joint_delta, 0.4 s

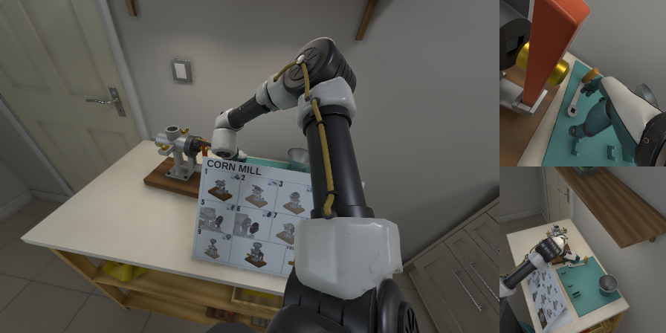R joints -34 135 91 -96 47 -76, 479 -492 72, 0 0 -100, 36 -93 0, 77, tips 15 1 124, 23 93 126, 6 93 125, -10 40 66, -21 39 60. Torso joints 260. Base. Head -52 34. Camera 100 -75 549, 45 -65 -62, -78 -62 8

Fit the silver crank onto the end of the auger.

R460512492490474533486t500508500i500493500m500491500r500500500l501500500
